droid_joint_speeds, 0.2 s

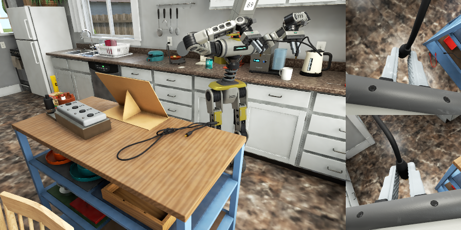R joints 112 50 -78 120 -107 79 59, 486 -137 1278, 76 19 -62, 24 -97 -1, 17. L joints 141 44 -113 114 -80 68 54, 461 137 1244, 55 -14 -82, -25 -97 0, 17. Torso joints 480. Base. Camera 1506 -988 1471, -86 29 -41, 33 94 -3

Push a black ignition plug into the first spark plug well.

[-0.01, 0.00, 0.00, -0.01, 0.00, -0.01, -0.01, 1.00, -0.01, 0.00, 0.00, -0.02, 0.01, 0.00, -0.02, 1.00, 0.000, -0.002, -0.001, -0.13]
